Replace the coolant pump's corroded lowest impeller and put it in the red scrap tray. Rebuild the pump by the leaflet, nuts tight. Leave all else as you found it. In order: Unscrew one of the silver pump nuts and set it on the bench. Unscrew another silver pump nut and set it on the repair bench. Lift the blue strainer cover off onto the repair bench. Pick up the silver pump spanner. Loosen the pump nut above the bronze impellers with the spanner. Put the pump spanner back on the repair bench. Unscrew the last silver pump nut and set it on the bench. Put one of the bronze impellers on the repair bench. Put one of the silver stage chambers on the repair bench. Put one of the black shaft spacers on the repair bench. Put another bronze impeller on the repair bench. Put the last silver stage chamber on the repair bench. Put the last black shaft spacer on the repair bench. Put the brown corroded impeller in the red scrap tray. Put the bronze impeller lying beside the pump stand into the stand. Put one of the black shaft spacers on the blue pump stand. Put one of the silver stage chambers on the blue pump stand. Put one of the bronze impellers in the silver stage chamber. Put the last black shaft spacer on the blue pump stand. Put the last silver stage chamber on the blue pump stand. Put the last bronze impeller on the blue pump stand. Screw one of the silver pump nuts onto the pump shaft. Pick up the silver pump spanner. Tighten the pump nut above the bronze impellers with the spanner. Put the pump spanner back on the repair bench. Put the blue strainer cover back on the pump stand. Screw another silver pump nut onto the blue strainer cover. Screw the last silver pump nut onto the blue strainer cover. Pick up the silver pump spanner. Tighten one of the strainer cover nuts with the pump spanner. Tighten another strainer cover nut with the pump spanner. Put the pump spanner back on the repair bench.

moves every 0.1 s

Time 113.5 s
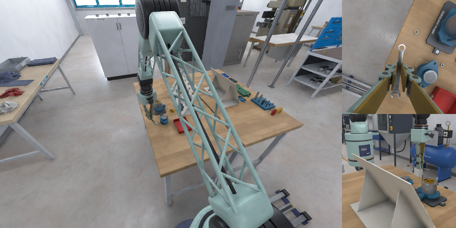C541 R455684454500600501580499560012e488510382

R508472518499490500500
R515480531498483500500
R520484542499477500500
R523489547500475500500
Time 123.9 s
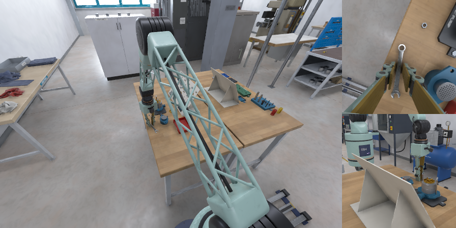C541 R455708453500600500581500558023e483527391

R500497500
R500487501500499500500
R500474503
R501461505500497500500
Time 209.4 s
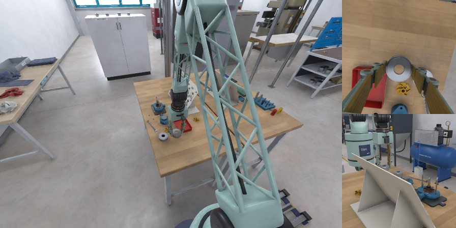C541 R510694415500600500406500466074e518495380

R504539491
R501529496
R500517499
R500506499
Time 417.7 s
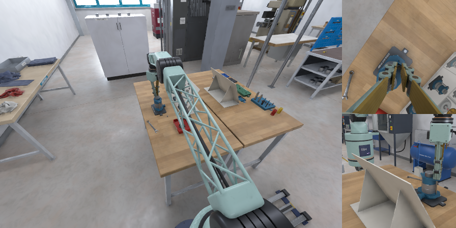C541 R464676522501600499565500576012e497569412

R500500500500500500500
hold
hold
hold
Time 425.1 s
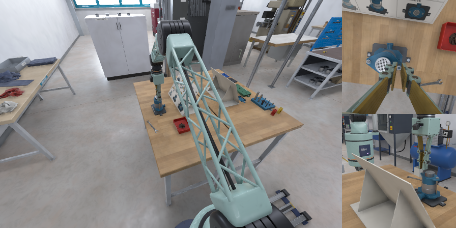C541 R471670499500600500533500406012e501530399

R500500500500500500500
R500501501
R500506501
R500511500
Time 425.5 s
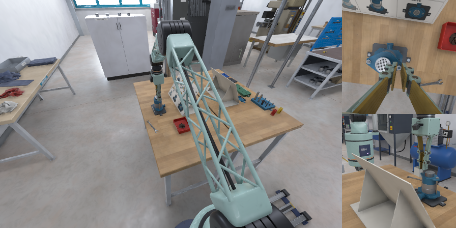C541 R471671499500600500533500406012e501531400

R500510500
R500506500
R500504500
R500505500
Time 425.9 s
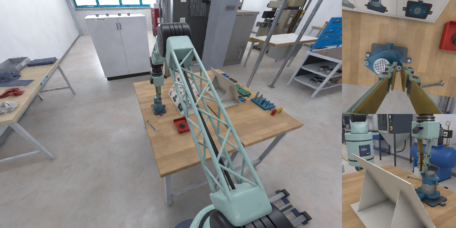C541 R471674499500600500533500406012e501533401

hold
hold
R500501500500509500500
R500501500500519500500
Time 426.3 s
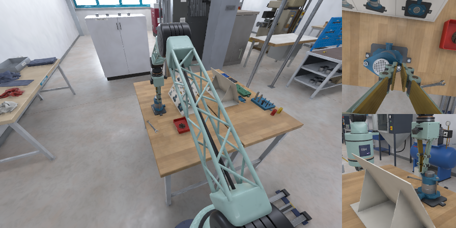C541 R471675499500600500528500404012e501532400

R500501500500529500500
R500501501499536500500
R500501501499539500500
R500501500500540500500
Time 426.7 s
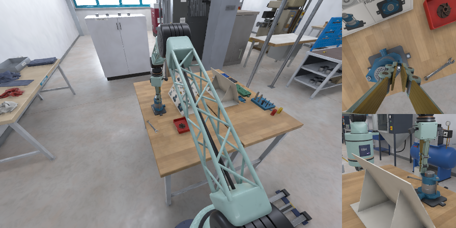C541 R471675499500600499477499403012e501533401

R500501500501540500500
R500501500500540500500
R500501500499540500500
R500501500500541500500
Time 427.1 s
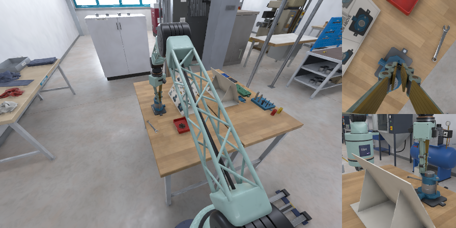C541 R471675499500600500425500434012e501532400

R500501500500540500500
R500501500500540500500
R500501500499540500500
R500501500500540500500
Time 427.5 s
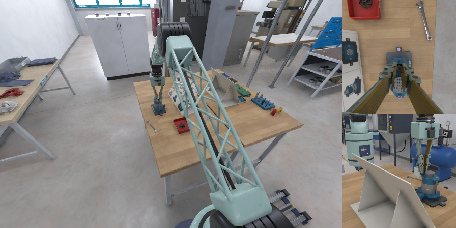C541 R471675499500600500400500491012e501532401

R500501500500541500500
R500501500500540500500
R500501500500540501500
R500501500500540501500
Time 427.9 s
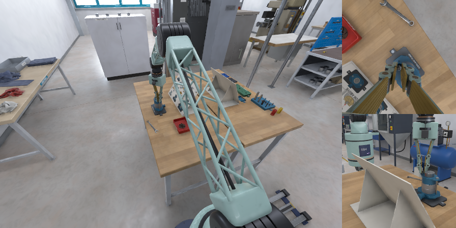C541 R471675499500600500414500551012e501532400

R500501500500540500500
R500501500500540500500
R500501500500540500500
R500501500500541500500
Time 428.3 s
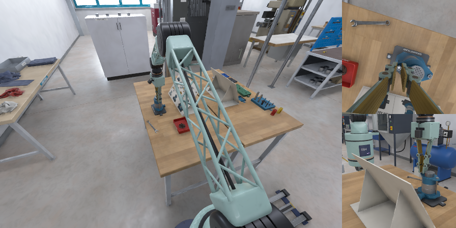C541 R471675499500600501460499591012e501532400

R499501501499541500500
R500501501499540501500
R500501500500540501500
R500501500501540500500
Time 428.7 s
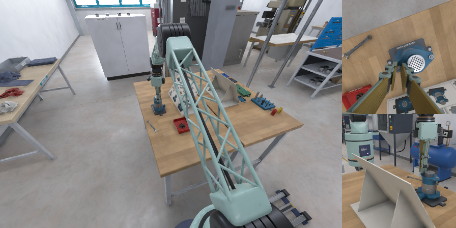C541 R471675499500600500521500598012e501533401

R500500500500538500500
R500500501500530500500
R500500501500521500500
R499500500500511500500
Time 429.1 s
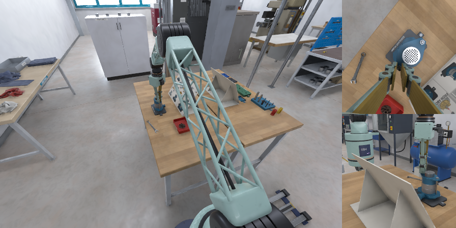C541 R472675499500600500563500578012e501533401

R500500500500503500510
R500500500500500500505
hold
hold
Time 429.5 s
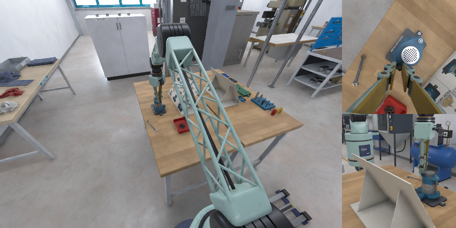C541 R471675499500600500565500576018e501533401

R500500500
hold
hold
R500492500
R500484500500499500500
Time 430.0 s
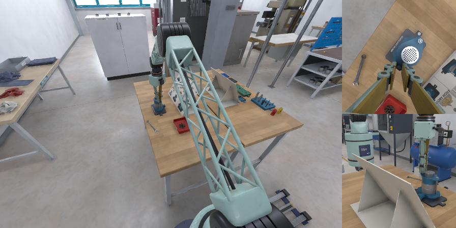C541 R472673499500600500565500576018e501532400

R500486500500495500500
R500495500500488500500
R500501500500477500500
R500500500500468500500
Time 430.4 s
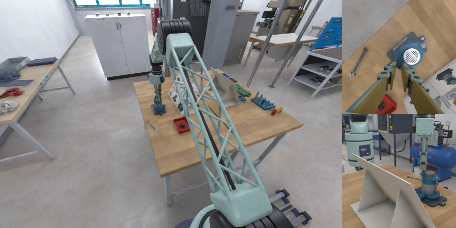C541 R472670499500600500543500590018e501530399

R500499500500463500500
R499501501500461500500
R500500500500460500500
R500500500500460500500
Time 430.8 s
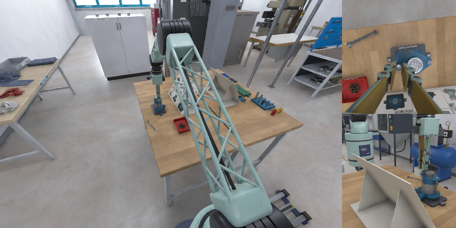C541 R471670499500600500484500599018e501530399

R500500500500460500500
R500500500500460500500
R500500500500461500500
R500500500500461500500
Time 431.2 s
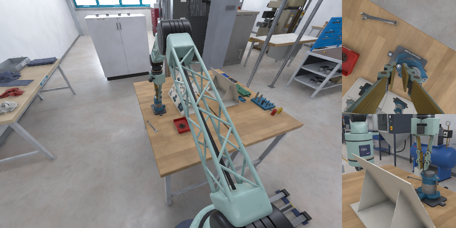C541 R471670499500600500430500572018e501530399

R500500500500460500500
R500500500500460500500
R500500500500461500500
R500500500500460500500
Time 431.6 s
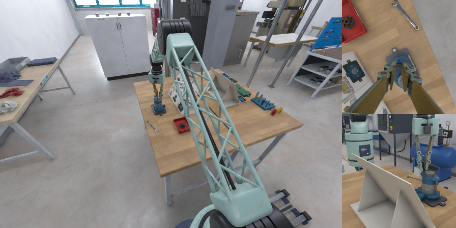C541 R471670499500600500402500518018e501530399

R500500500500460500500
R500500500500461500500
R500500500500461500500
R500500500500460500500
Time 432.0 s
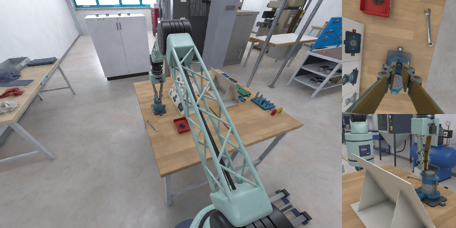C541 R471670499499600500409499458018e501530399

R500500500500460500500
R500500500500460500500
R500500500500460500500
R500500500500460500500
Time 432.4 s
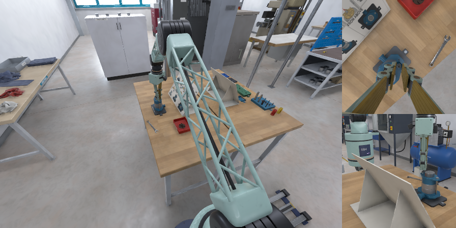C541 R471670499499600500451499413018e501530400

R501500500500461500500
R501500500500461500500
R500501500501460500500
R500501500501460500500
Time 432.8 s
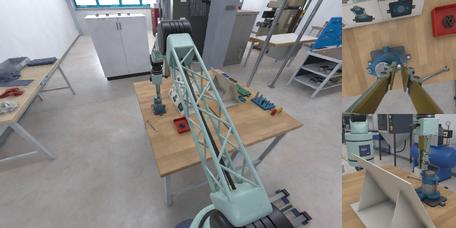C541 R471670499500600500511500401018e501530400

R500500500500461500500
R500499500500461500500
R500500500500460500500
R500500500500460500500
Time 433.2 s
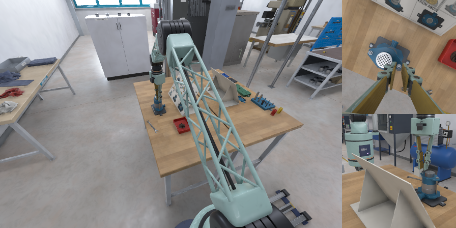C541 R471670499500600500566500425018e501530400

R500500500500461500500
R500500500500462500500
R500500500500465500500
R500502500500473500500
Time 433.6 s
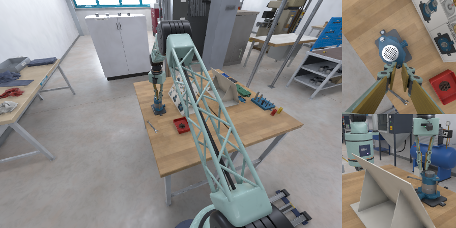C541 R471670499500600500594500466018e501530400

R500504500500484500500
R500508500500493500500
R500514500
R500513500
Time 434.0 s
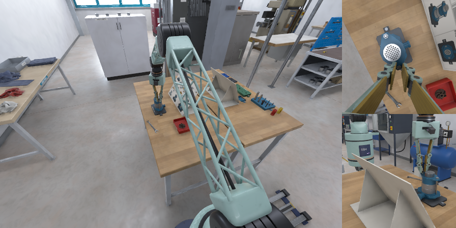C541 R472675499500600499598500481018e501532400

R500505500500500500491
hold
hold
hold
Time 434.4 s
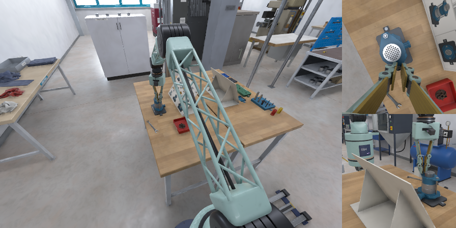C541 R471675499500600499598500482012e501533401

hold
hold
R500501500500509500496
R500501500500519500500
R500501500500529500500
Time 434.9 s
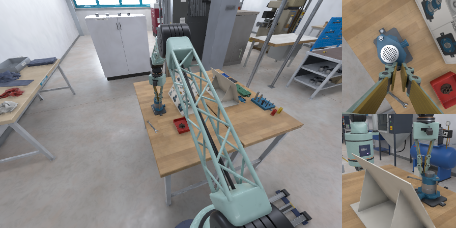C541 R471675499500600499593500462012e501533401

R500501500500537500500
R500501500500539500500
R500501500500538500500
R499501500500539500500
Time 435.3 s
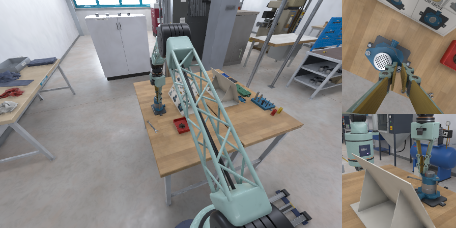C541 R472675499500600500562500421012e501533401

R499501500500539500500
R499501500500539500500
R500501500499539500500
R500501501499539500500
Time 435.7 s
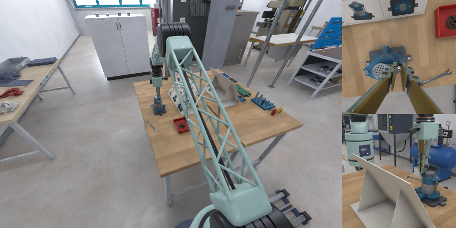C541 R472675499500600500498500400012e501532400

R500501501499539501500
R499501500500539501500
R499501500501539500500
R499500500500539499500
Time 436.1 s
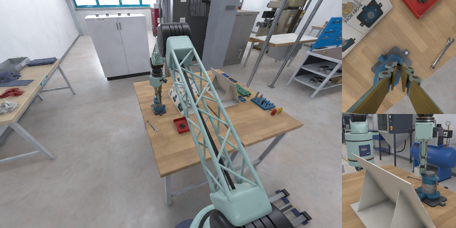C541 R471675499500600500442500419012e501532401

R500500501500539500500
R500500501500539501500
R500500501500539501500
R499500501500539500500
